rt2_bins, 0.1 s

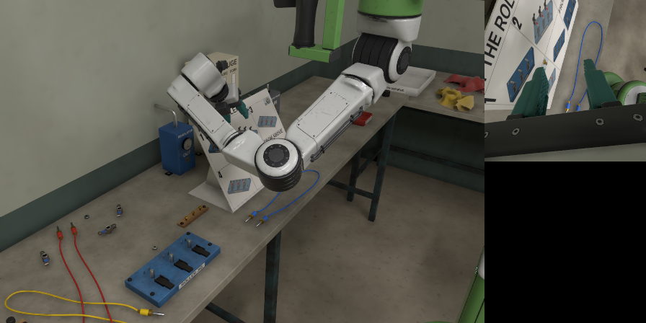R 707 70 305, -2 -65 -76, -86 -37 34, 47. Base. Camera 44 1004 798, 49 -72 -49, -82 -57 0

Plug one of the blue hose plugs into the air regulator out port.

0 134 119 131 128 132 119 127 128 128 128
